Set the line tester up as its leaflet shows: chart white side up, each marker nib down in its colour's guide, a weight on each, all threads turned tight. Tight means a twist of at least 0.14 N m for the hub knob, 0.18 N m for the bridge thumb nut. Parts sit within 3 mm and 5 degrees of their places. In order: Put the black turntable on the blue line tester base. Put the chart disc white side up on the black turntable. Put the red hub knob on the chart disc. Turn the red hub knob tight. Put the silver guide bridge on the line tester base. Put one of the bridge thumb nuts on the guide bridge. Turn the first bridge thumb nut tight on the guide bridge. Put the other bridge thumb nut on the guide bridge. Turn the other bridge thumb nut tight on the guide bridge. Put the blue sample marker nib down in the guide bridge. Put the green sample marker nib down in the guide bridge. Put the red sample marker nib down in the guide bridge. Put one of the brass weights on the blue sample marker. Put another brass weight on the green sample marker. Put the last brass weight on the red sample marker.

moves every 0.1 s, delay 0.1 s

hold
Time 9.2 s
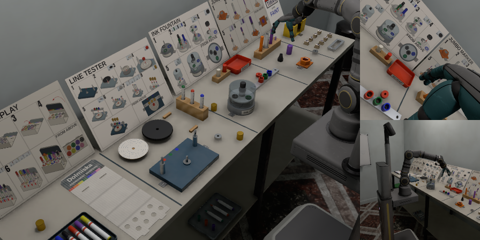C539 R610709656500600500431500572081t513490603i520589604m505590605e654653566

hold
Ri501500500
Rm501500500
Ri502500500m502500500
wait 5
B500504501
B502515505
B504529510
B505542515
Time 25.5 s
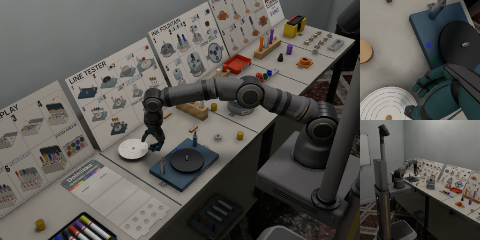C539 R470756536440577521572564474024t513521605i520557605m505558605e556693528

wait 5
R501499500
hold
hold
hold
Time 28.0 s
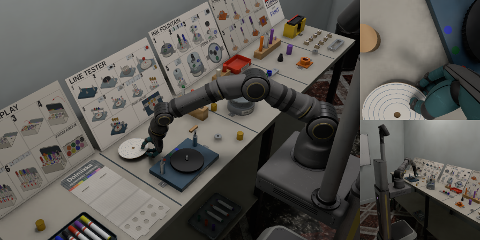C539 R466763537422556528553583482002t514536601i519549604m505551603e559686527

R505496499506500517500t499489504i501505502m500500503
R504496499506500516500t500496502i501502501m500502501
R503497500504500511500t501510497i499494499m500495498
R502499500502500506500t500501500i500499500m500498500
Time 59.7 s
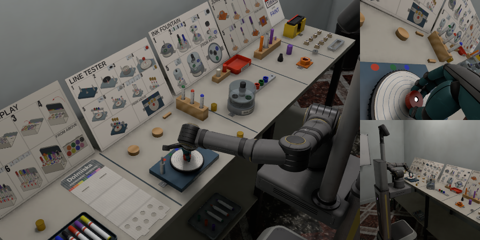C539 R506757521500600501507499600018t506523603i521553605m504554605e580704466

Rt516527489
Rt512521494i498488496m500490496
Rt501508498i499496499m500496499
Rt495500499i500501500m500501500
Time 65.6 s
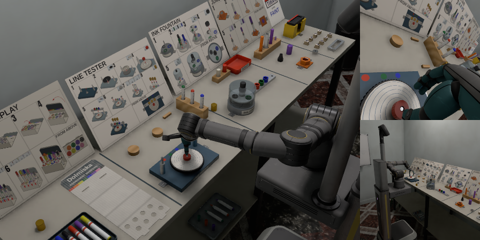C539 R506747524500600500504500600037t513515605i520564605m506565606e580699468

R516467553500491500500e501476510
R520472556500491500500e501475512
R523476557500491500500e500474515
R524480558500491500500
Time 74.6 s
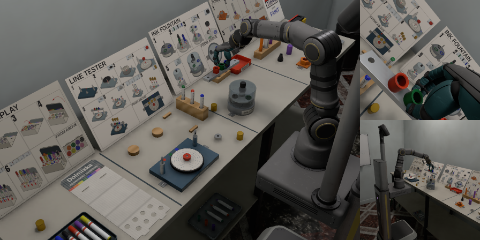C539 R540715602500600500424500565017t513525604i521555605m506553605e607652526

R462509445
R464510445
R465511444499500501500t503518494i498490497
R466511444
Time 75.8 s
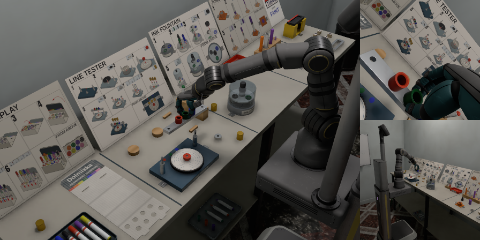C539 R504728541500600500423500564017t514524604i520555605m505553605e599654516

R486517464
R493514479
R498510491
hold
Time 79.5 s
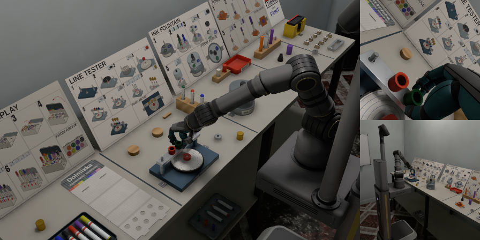C539 R499747526502600507423497563024t513521604i521558605m506557606e587660503

Rm500507500
hold
Ri499500500
hold
Rm499499500
hold
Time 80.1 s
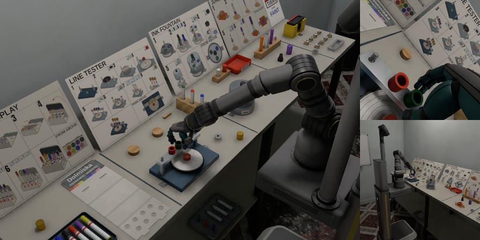C539 R499747526502600507423497563038t513514604i520565605m506565606e587661503

hold
R501493501
R501485501
R500476501
R501470503
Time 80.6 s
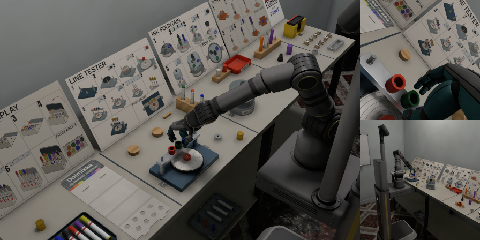C539 R499744526502600507423497563038t513514604i520565605m505565606e588660504

R504469513500502500500
R508471525500503500500
R515476540500505500500
R521480551500506500500
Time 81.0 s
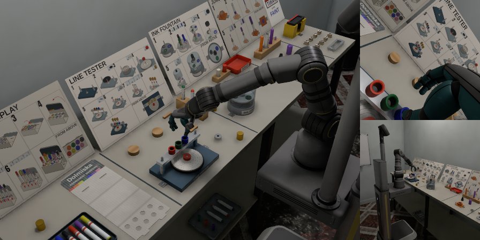C539 R500734531502600507424497565038t513514604i520565605m505565606e593657508

R526483557499506500500
R529486558499506500500
R530488558499506500500
R531490558500507500500
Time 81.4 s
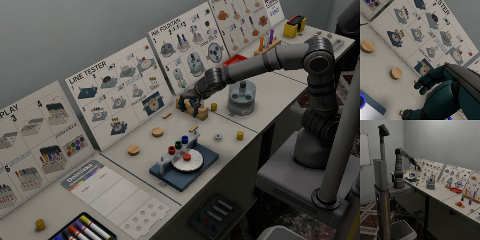C539 R509728550502600505429498570038t513514604i520565605m505565606e600654516

R532491557500507500500
R534492557500507500500
R535493556499507500500
R535493555499507500500
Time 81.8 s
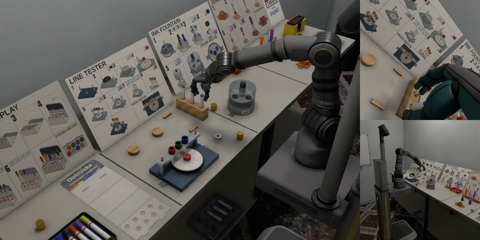C539 R521725571502600505435498576038t513514604i520565605m505565606e606652522

R536494554499507500500
R537494554500507500500
R539495554500507500500
R540495553500507500500
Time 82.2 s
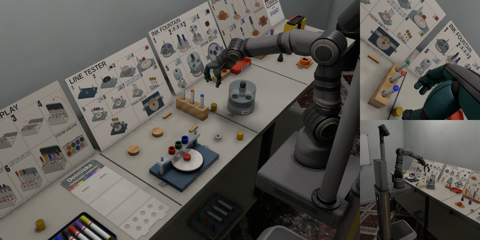C539 R533723590502600504442498581038t513514604i520565605m505565606e610652524

R540495552500507500500
R541496551500507500500
R543496550500508500500
R544497549500508500500
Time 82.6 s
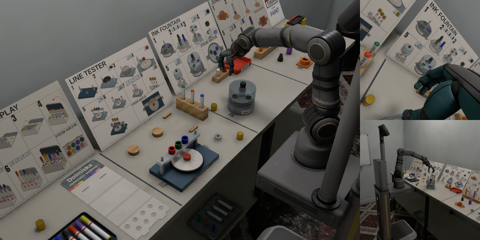C539 R548721608502600503449499586038t513514604i520565605m505565606e608652526

R545497548500507501500e480506510
R546497547500507501500e480507514
R547497546500507500500
R548498544500507500500
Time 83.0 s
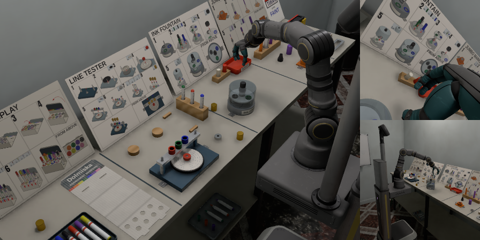C539 R564720625502600502457499590038t513514604i520565605m505565606e602654529

R549499543500507500500
R550499542500508501500
R552499541500508501500
R553499539500508500500
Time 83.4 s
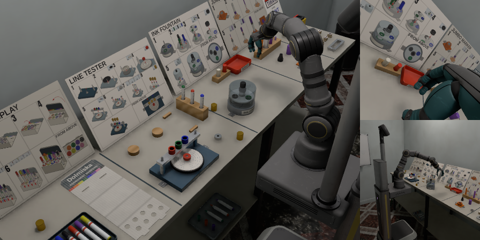C539 R581720641501600501466500594038t513514604i520565605m505565606e598657538

R554500537500507500500
R554500536500507500500
R555501535500508501500
R556501534500508501500
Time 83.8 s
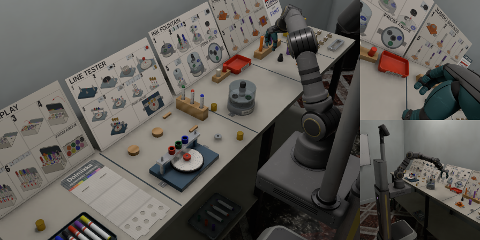C539 R600719654501600500474500597038t513514604i520565605m505565606e598662551

R557502532500508501500
R556503530501507500500
R549505524501506500500
R539506518501505500500
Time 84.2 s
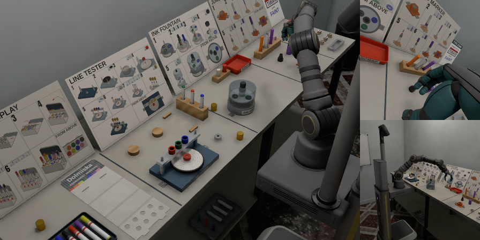C539 R620720666500600500484500599038t513514604i520565605m505565606e604670564

R525505511
R514504506500502500500
hold
R501501501
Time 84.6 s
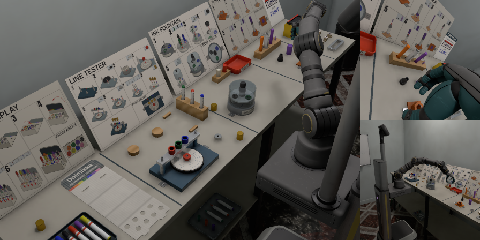C539 R629722669500600500487500599038t513514604i520565605m505565606e610675570

hold
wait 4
R499500499
R498500499
hold
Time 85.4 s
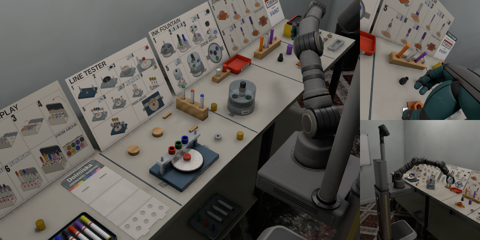C539 R629723669500600500487500599038t513514604i520565605m505565606e610676570

R499499499
hold
hold
hold
B500497500
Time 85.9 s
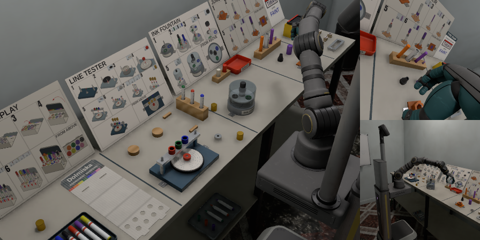C539 R629722669500600500487500599038t513514604i520565605m505565606e610675570

B499488500
B498475500
B497462500
B497451500
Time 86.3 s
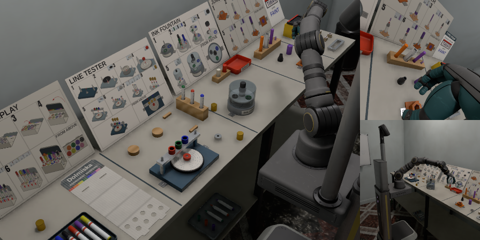C539 R632722672500600500487500599038t513514604i520565605m505565606e613675573

B496443500
B496437499
B495434499
B496435500
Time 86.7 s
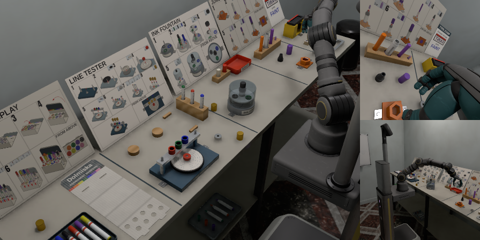C539 R648722689500600500487500599038t513514604i520565605m505565606e629675590

B496439500
B496445500
B496454499
B498466500
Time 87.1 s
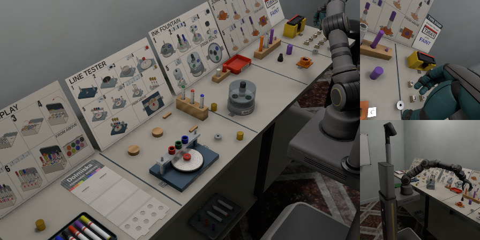C539 R666723708500600500488500599038t513514604i520565605m505565606e646675609

B499480500
hold
hold
hold
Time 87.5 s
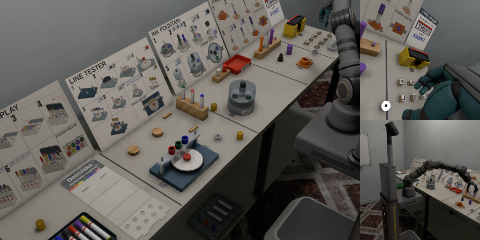C539 R672723716500600500488500599038t513514604i520565605m505565606e653675616

hold
hold
hold
R500510509500505500500
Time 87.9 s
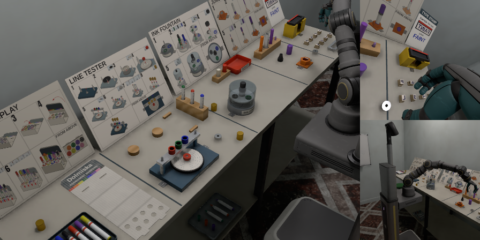C539 R672722715500600500488500599038t513514604i520565605m505565606e653675616

R501522517500510500500
R502539522500515500500
R502550521500518500500
R501558517501520500500
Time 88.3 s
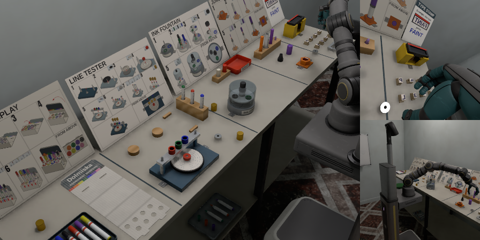C539 R672729720500600499497501600038t513514604i520565605m505565606e652680619

R500559512501520499500
R500552507501517499500
R500541504501513499500
R500527502500509500500
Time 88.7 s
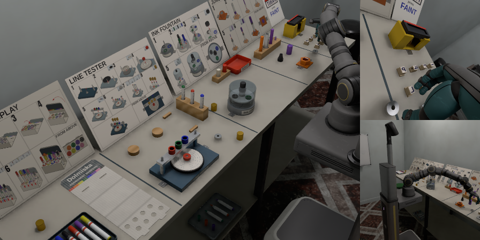C539 R673749725500600500521500598038t513514604i520565605m505565606e648691624

R500516500500505500500
R500507500
hold
R499500500
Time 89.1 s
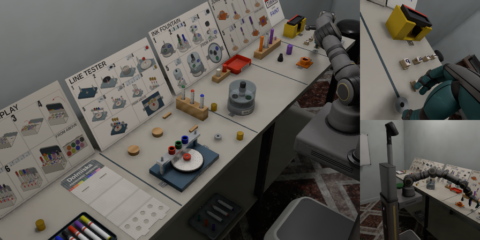C539 R673757725500600500529500596038t513514604i520565605m505565606e646694626

hold
hold
R500509500
R500518500t500502500i500498500m500498500
R500524500t500504500m500498499
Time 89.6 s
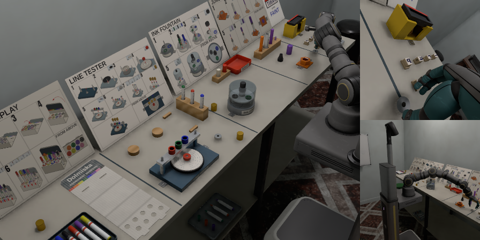C539 R673759725500600500529500596038t513514604i520565605m505564606e646695626

R500523500t500501500m500498500
R499517500t500504500i500498500m500498500
R500510500t500499500i501500500m501500500
R500504500
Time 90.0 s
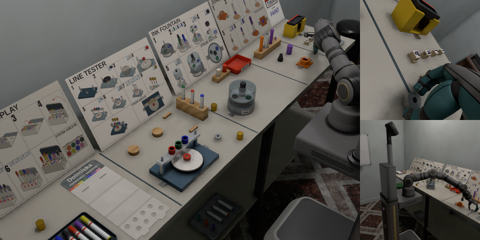C539 R673766725500600500529500596032t513517604i520562605m505562605e646698627

Rm500501500
hold
Rt500504500i500495500m500495500
Rm500495500
Ri499494500m500495500
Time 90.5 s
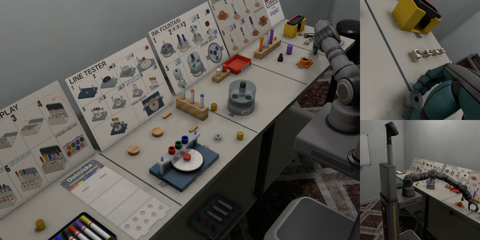C539 R673767725500600500529500596033t513516604i521562605m505562605e646699627

Rt500504500i499494500m500495500
Ri500494500m500495500
Rt500499500i500499500m500495500
Rt500503499i500498499m500499499
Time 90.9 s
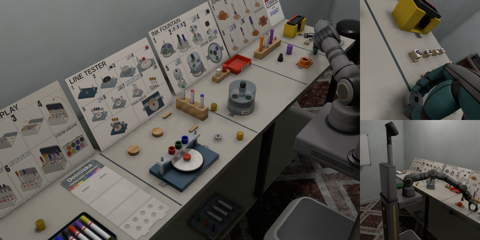C539 R673767725500600500529500596023t513520604i520556606m505556605e646699627

Rt500509498i499496498m500498498
Rt501513497i499495498m500497498
Rt501510498i499496499m500497499
Rm500496499
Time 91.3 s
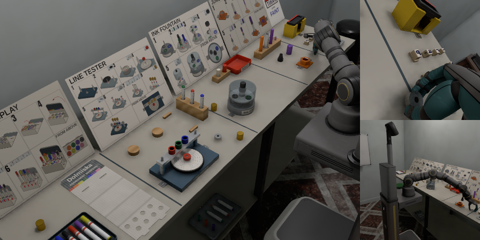C539 R673767725500600500529500596022t513521604i520555605m506555605e646699627

Ri499495499
Rt501509498
hold
Rt501510498
hold
R500496500t501511498i499494499m500495499
R500490500m499495498
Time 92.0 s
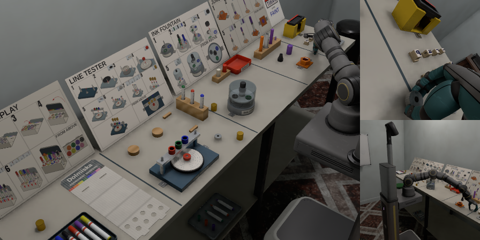C539 R673767725500600500529500596021t513521604i520555605m506555605e646699627

R498478498500495500500
R495466495500485500500t501511497e505476492
R488456487500474500500m500495498
R480450477500465500500t501512497i499493498
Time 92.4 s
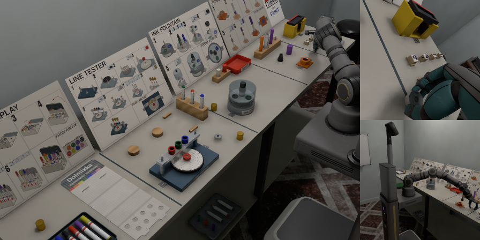C539 R672761725500600500522500597021t513521604i520555606m505555605e647694626

R470450468500460500500
R463454461500457500500
R459460457499457500500
R456466454499456501500
